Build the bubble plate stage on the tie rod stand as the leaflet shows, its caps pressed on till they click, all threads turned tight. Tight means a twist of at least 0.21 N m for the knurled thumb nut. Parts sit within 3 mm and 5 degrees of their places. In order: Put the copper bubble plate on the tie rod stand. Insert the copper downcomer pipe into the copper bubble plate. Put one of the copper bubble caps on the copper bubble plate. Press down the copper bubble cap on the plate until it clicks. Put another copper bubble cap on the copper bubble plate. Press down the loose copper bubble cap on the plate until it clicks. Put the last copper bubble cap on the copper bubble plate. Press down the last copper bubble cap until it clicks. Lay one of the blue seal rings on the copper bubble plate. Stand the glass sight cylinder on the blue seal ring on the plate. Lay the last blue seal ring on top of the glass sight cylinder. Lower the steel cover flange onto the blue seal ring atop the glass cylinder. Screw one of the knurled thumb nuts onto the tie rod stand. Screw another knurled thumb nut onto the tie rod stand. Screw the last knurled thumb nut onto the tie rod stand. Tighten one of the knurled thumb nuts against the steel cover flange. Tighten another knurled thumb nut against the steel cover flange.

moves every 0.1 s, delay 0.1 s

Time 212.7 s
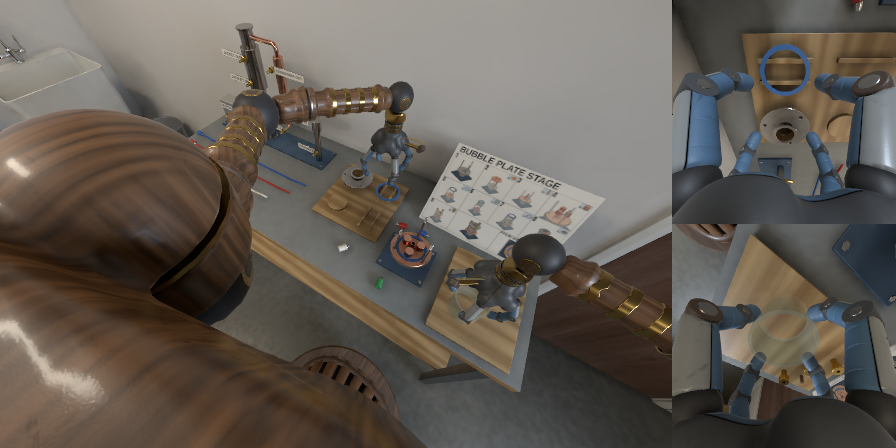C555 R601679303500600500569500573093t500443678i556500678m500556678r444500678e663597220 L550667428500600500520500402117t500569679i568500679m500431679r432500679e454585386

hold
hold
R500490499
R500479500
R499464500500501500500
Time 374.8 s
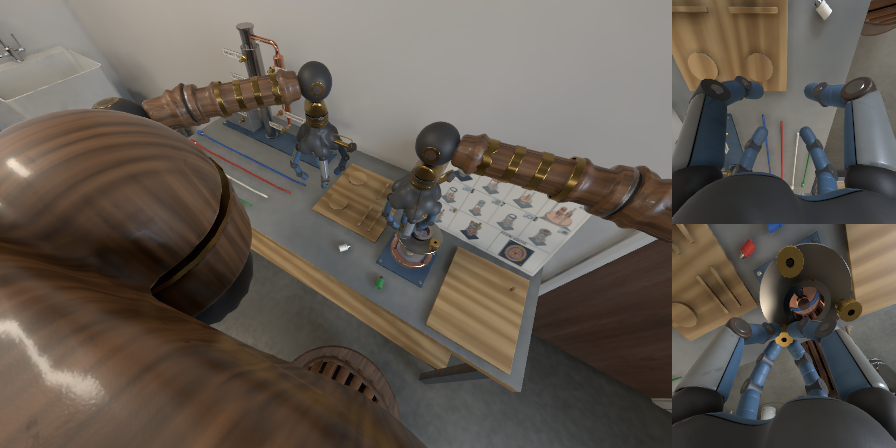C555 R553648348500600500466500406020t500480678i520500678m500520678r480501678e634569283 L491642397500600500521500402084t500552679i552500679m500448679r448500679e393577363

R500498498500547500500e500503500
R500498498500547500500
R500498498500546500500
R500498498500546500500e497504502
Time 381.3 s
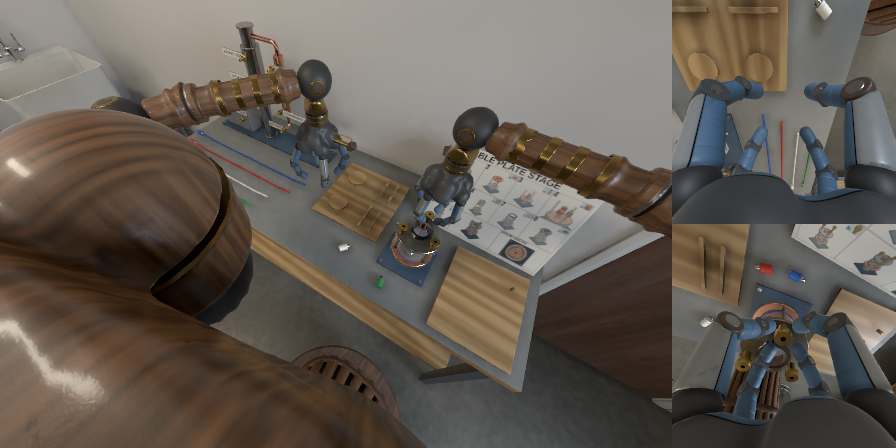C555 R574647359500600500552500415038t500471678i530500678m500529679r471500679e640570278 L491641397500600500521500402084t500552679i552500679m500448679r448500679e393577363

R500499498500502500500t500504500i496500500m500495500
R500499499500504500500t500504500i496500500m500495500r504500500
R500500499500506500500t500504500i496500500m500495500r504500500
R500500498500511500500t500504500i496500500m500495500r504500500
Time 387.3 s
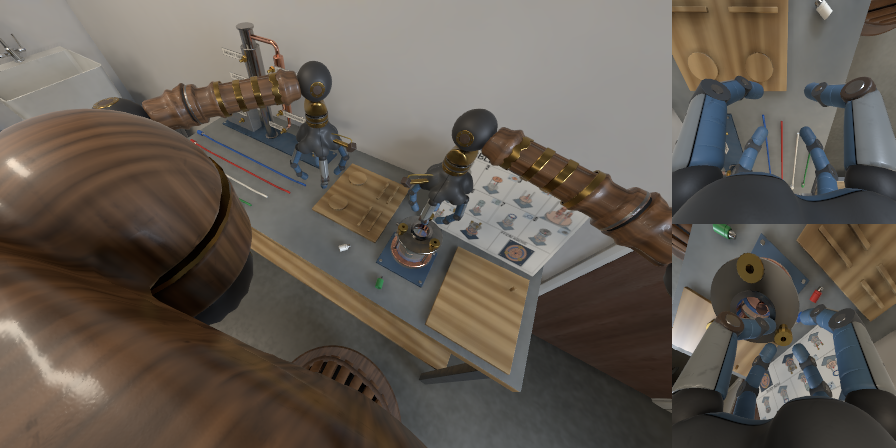C555 R574648359500600500564500577040t500470679i546500683m501530679r470500679e639583277 L491642397500600500521500402084t500552679i552500679m500448679r448500679e393577363

Ri484500496
hold
R501499497i495500499e500496501
Re500496501
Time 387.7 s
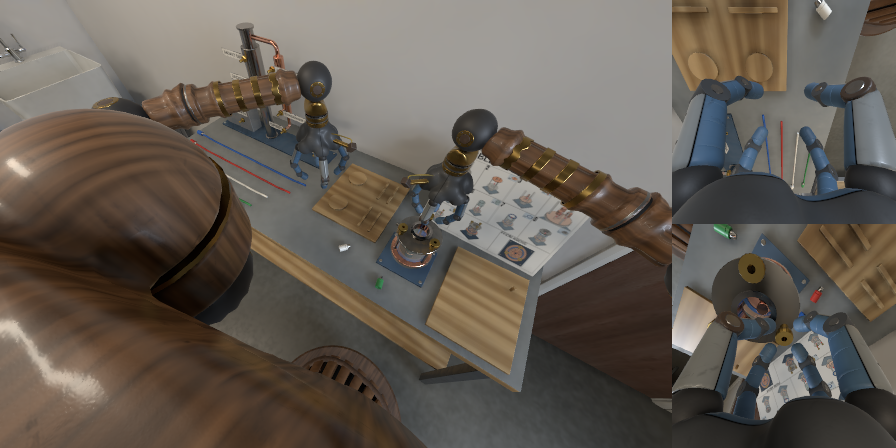C555 R574648359500600500564500577040t500470679i531500679m500530679r470500679e639582277 L491642397500600500521500402084t500552679i552500679m500448679r448500679e392577363

hold
hold
R500499498500482500500
R500499498500464500500
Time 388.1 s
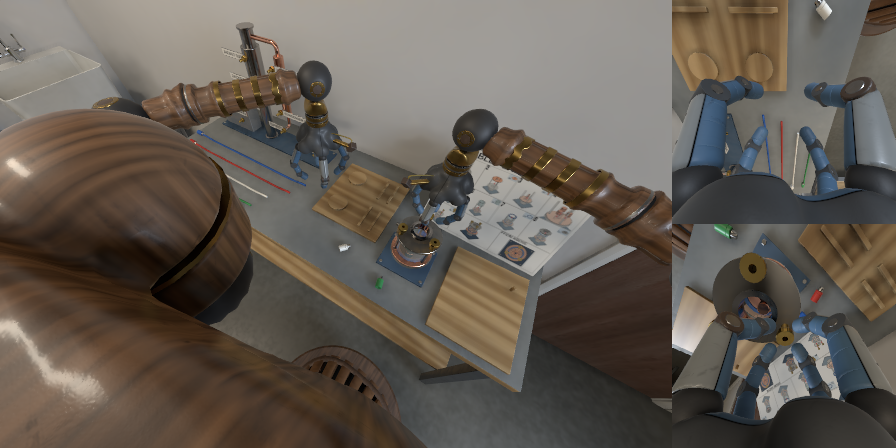C555 R574648358500600500561500580040t500470679i530500679m500530679r470500679e639582277 L491642397500600500521500402084t500552679i552500679m500448679r448500679e393577363

R500498499500458500500e499494502
R500498499500458500500
R500499498500458500500e499495502
R500500498500458500500
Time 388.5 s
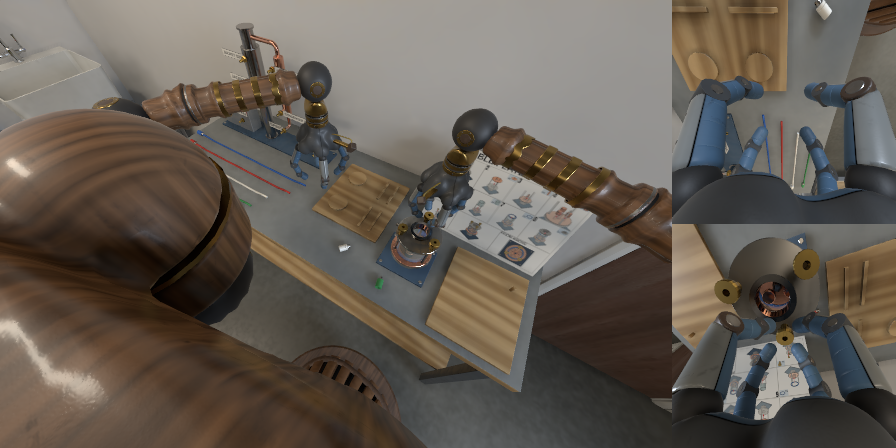C555 R574648358500600500493500600040t500470679i530500679m500530679r470500679e639579277 L491642397500600500521500402084t500552679i552500679m500448679r448500679e393578363

R501499499500459500500e499495502
R500499499500462500500
R500499498501476500500
R500499498
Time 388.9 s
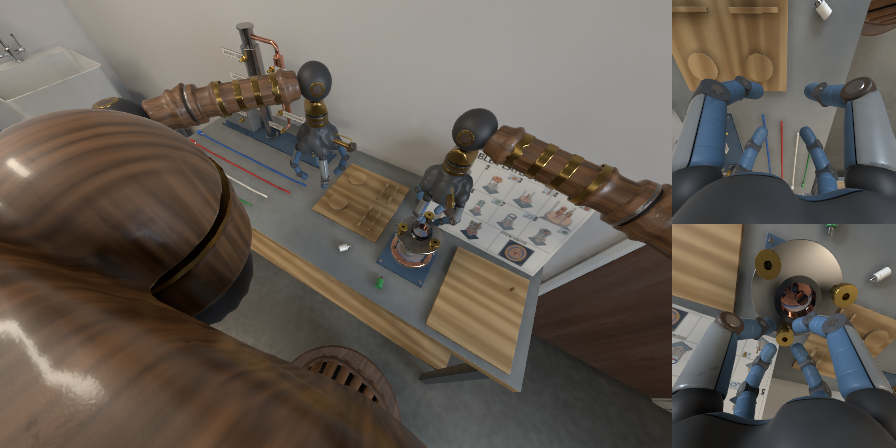C555 R574648359500600500445500584040t500470679i530500679m500530679r470500679e639578277 L491642397500600500521500402084t500552679i552500679m500448679r448500679e393577363

R501499498500499500500
hold
R500499499
hold
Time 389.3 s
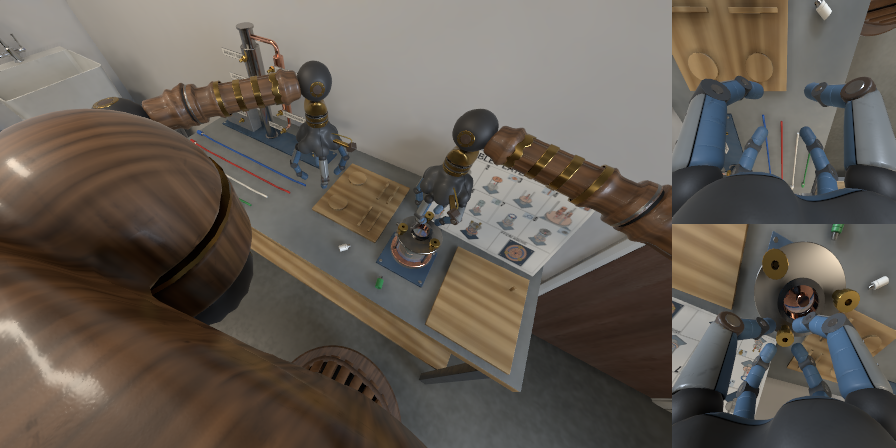C555 R574648358500600500442500582040t500470679i530500679m500530679r470500679e640578277 L491642397500600500521500402084t500552679i552500679m500448679r448500679e393577363

hold
R500499499
R500499500
hold
hold
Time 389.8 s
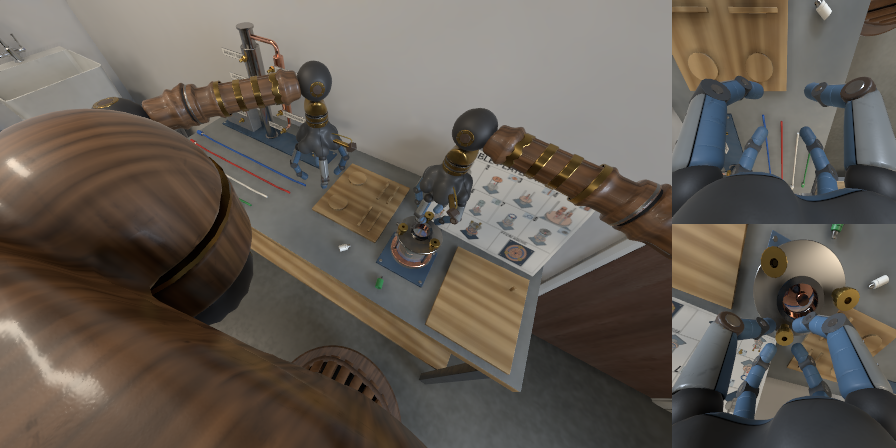C555 R574648359500600500443500582040t500470679i530500679m500530679r470500679e639578277 L491642397500600500521500402084t500552679i552500679m500448679r448500679e393577363

hold
R500499498500501500500t500505500i494500500m500495500r504500500
R500500498500502500500
R500500499500503500500t500505500i494500500m500495500r505500500
R500499499500505500500t500505500i494500499m500495500r505500500
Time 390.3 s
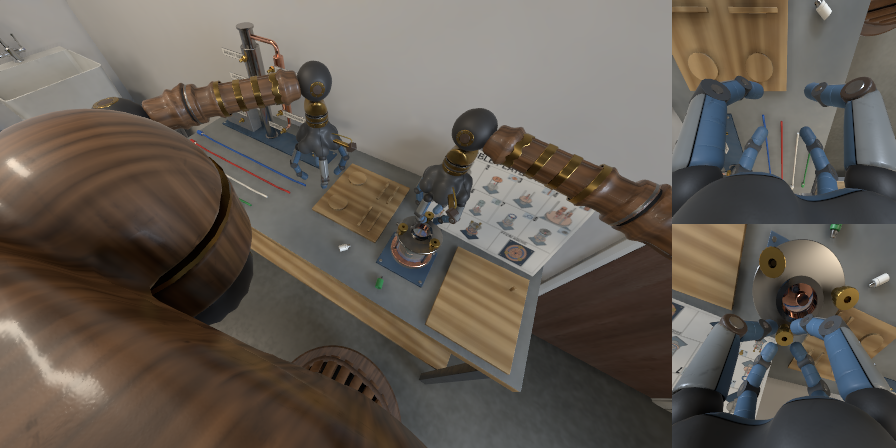C555 R574648359500600500444500583032t500475679i525500679m500526679r473500679e639578277 L491642397500600500521500402084t500552679i552500679m500448679r448500679e393577363

R500499498500511500500t500505500i494500499m500495500r505500500e499499501
R500500498501517500500t500505500i497500500m500495500r505500500
R500499499501524500500t500499500i500500499m500499500r505500500
R500500499500529500500t500502499i497500499m499497499r502500499e498503502
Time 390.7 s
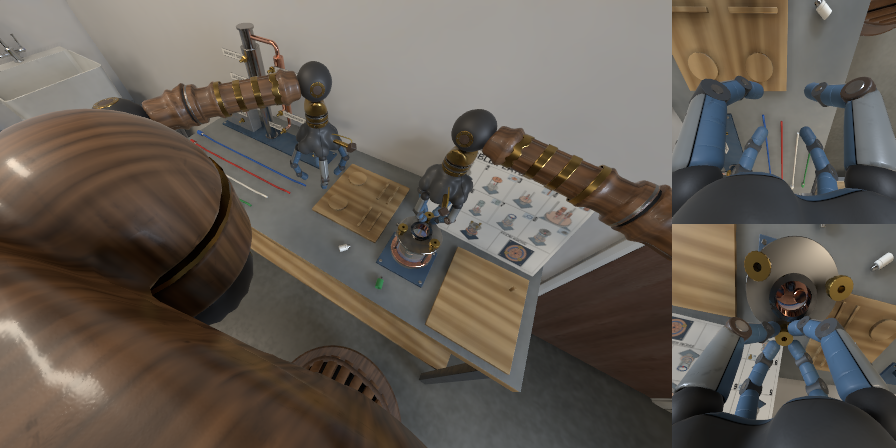C555 R574648359500600500463500593024t500479680i522500680m501522680r478500679e639578277 L491642397500600500521500402084t500552679i552500679m500448679r448500679e393578363

R500500499500532500500t500513493i481501490m499481490r517499491
R500499498500530500500t500525486i466501478m499467478r531499479
R500499498500519500500t500531479i457502467m499458468r541498469
Ri458503468m497459469
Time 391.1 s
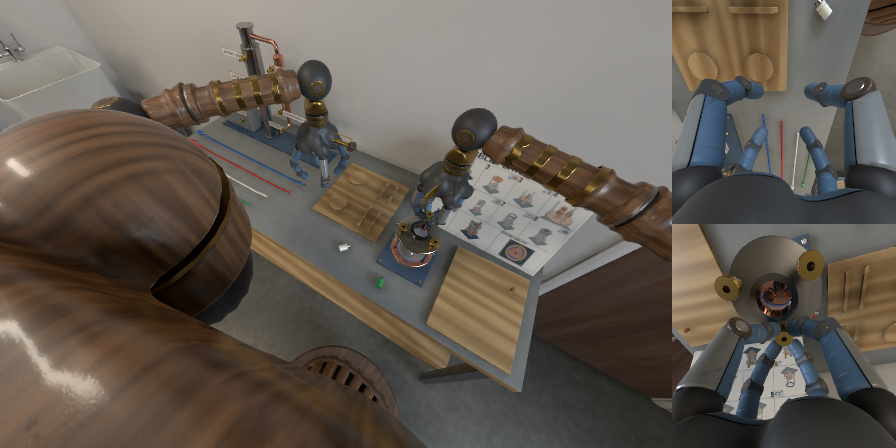C555 R574648359500600500507500600020t500480679i521497679m503520679r480503678e639579277 L491641397500600500521500402084t500552679i552500679m500448679r448500679e393577363

Rt500529480i458504469r538495471
Ri458505469m495460469r538494471
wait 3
R500497499i459506469r538493471
hold
Ri459507469m494460470r538492471
hold
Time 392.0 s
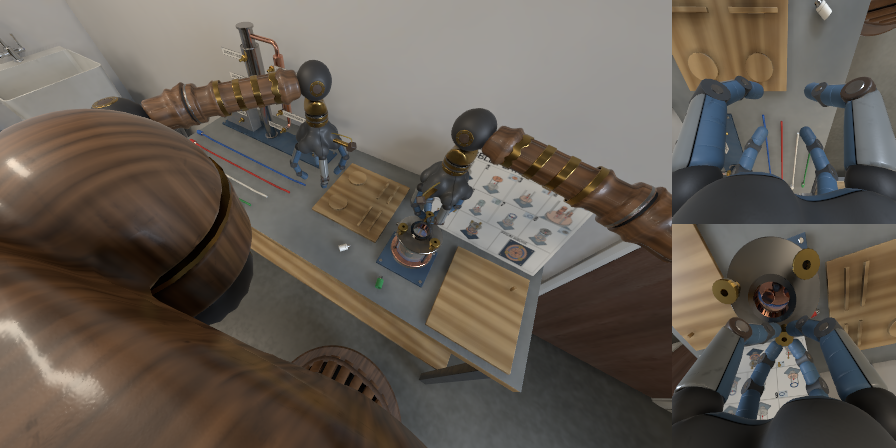C555 R574648359500600500509500600020t500480678i520498678m503520678r481502678e639580277 L491641397500600500521500402084t500552679i552500679m500448679r448500679e392577363

hold
R500497499500515500500e499498501
R500497499501530500500i459507469r538491471
R500497499501534500500
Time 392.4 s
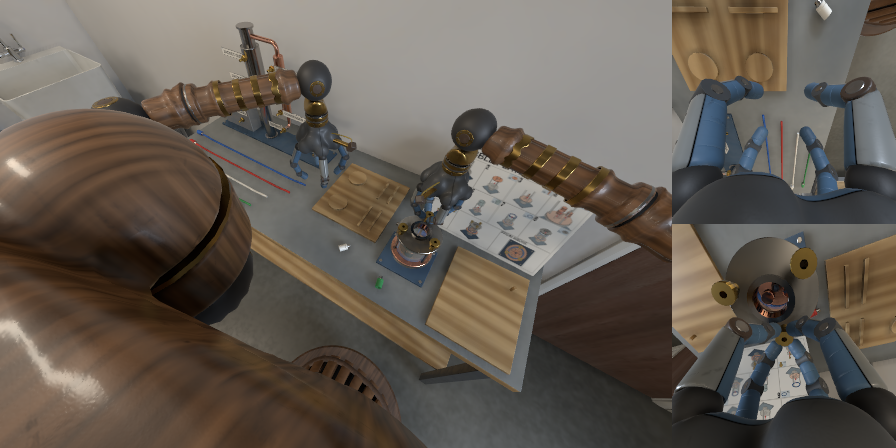C555 R574648359500600500523500597020t500480678i520496678m505520678r481503678e639580277 L491642397500600500521500402084t500552679i552500679m500448679r448500679e392577363

R499497499500533500500t501529481i459512469m489460470r537487472
R500497499500521500500t501529481i461515470m487460470r538484471
Rt501528481i463518471m485461470r538480470e500499500
R501497499501502500500t501528480i464519471m483462470r538478469
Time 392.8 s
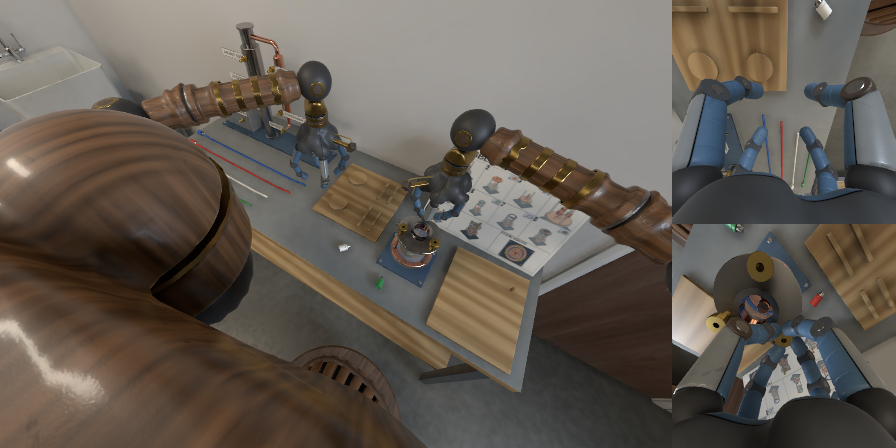C555 R574648359500600499556500583018t500481678i517492677m508518678r481509677e639582277 L491642397500600500521500402084t500552679i552500679m500448679r448500679e393577363

Rt501528480i464521471r539477469
Rt501528480i464522471m482462470r539476469
Rt501522486i469516478m489467477r533481476
R501496499t500508496i490504494m496489494r511496494
R501495499t500499500i501500500m500501500r499500500
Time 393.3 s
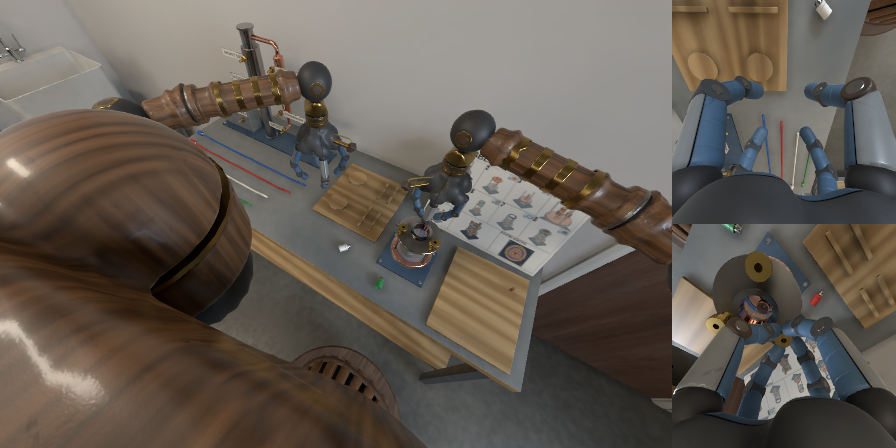C555 R574649359500600500556500583018t500481678i517492677m508518678r481509677e639582277 L491642397500600500521500402084t500552679i552500679m500448679r448500679e393578363

R501494499t500499500
R501492499t500499500i501501500m499502500r498499500
R501487498t500499499i501501499r498499499
R500481497t500495499i507502500m498507500r494498500
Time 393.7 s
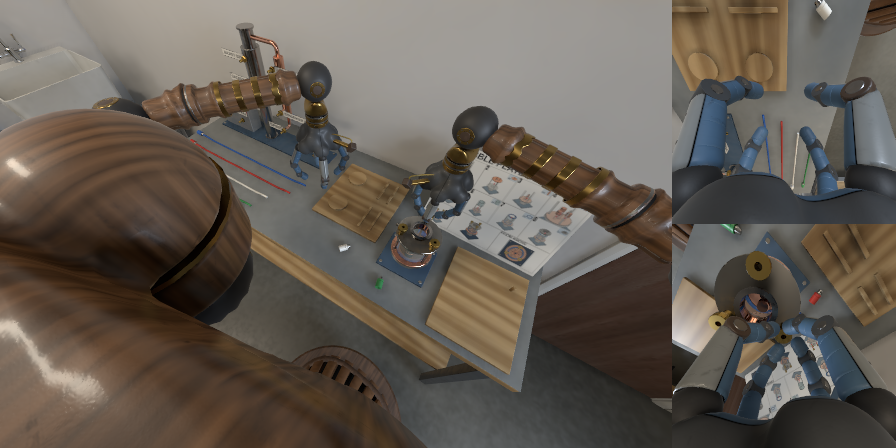C555 R574645359500600500557500582023t500478678i519492677m508521678r479509677e639581277 L491642397500600500521500402084t500552679i552500679m500448679r448500679e393578363

R497471493t500489500i513505501m495512501r488495501e500483503
R493464487t500484501i518506502m494517501r484494502
R485468476t500482501i520505501m495519501r482495501
R478477465i514503501r487496501
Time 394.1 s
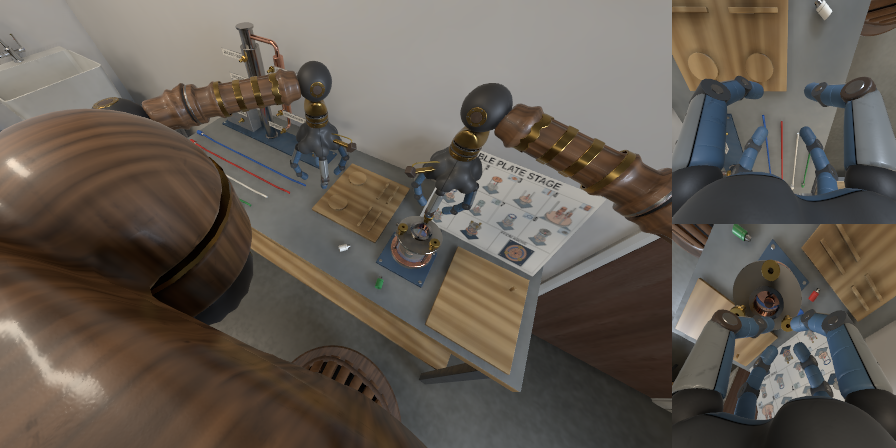C555 R570631353500600501557499582056t500461679i536498678m502537679r463503679e640574277 L491642397500600500521500402084t500552679i552500679m500448679r448500679e393578363

R477484462t500494500m498508500e502495498
R479488466i503501500e501495499
R485491475e499496501
R491495484i501501500e498499502
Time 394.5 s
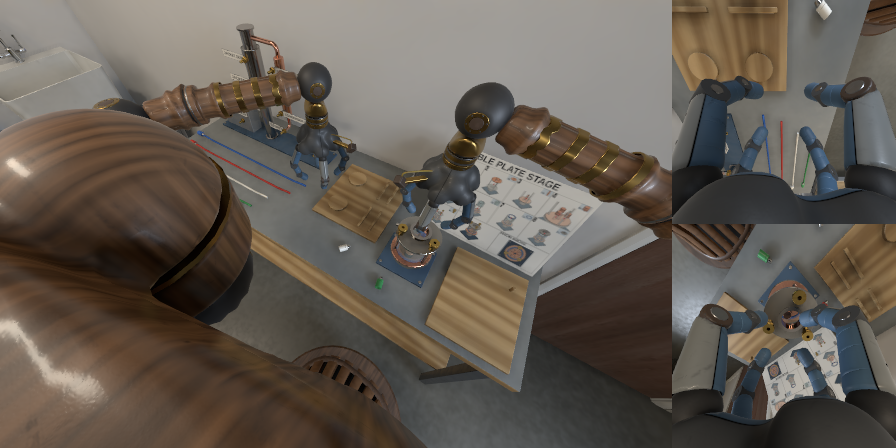C555 R561627340501600501557499582069t500456679i544499679m500544679r456500679e642572276 L491643397500600500521500402084t500552679i552500679m500448679r448500679e393578363

R496498492e498501502
Re498501502
hold
hold
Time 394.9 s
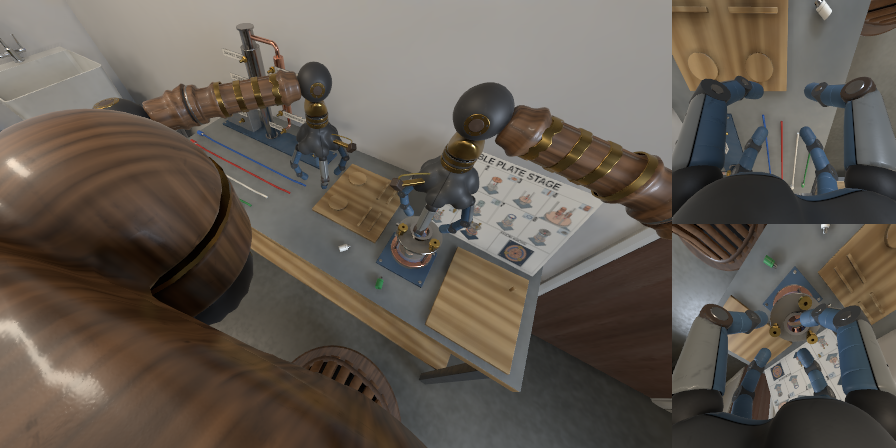C555 R560626338500600500557500582069t500456679i544500679m500545679r456500679e642571276 L491642397500600500521500402084t500552679i552500679m500448679r448500679e393578363

hold
hold
hold
R500500498
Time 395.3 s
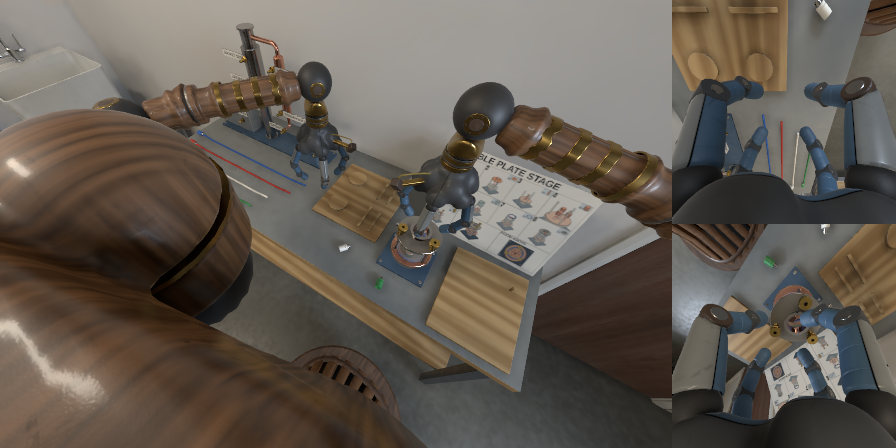C555 R560626338500600500557500582069t500456679i544500679m500545679r456500679e642571276 L491642397500600500521500402084t500552679i552500679m500448679r448500679e393578363

hold
R500500498
hold
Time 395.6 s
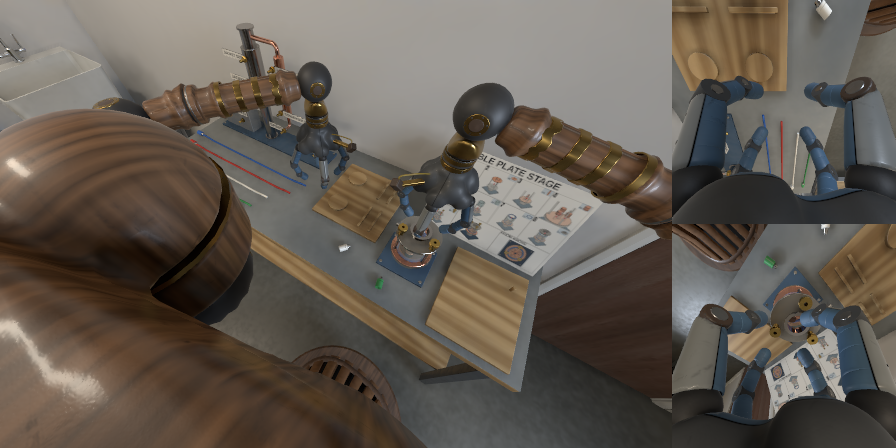C555 R560626338500600500557500582069t500456679i544500679m500545679r456500679e642572276 L491642397500600500521500402084t500552679i552500679m500448679r448500679e393578363

hold
hold
hold
hold
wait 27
done
